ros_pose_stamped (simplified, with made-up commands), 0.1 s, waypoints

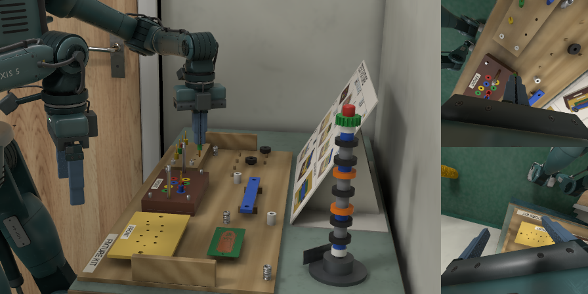R 301 -278 177, -1 0 -100, -49 87 1, 110. L 431 188 114, 0 0 -100, 92 38 0, 2. Base. Camera 669 -1205 557, -13 94 -31, 99 14 1
right_pose: {position: {x: 0.3014, y: -0.2779, z: 0.1771}, orientation: {x: 0.256, y: -0.967, z: -0.002, w: 0.004}}
right_gripper: {position: 0.1100}
left_pose: {position: {x: 0.4309, y: 0.1880, z: 0.1142}, orientation: {x: -0.555, y: -0.832, z: -0.002, w: 0.002}}
left_gripper: {position: 0.0016}
base: {forward: 0.0000, left: 0.0000, turn_left: 0.000}

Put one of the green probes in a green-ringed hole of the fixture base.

right_pose: {position: {x: 0.3012, y: -0.2778, z: 0.1772}, orientation: {x: 0.258, y: -0.966, z: -0.003, w: -0.001}}
left_pose: {position: {x: 0.4320, y: 0.1603, z: 0.1146}, orientation: {x: -0.545, y: -0.839, z: -0.002, w: -0.001}}
left_gripper: {position: 0.0002}
base: {forward: -0.0003, left: 0.0003, turn_left: 0.000}
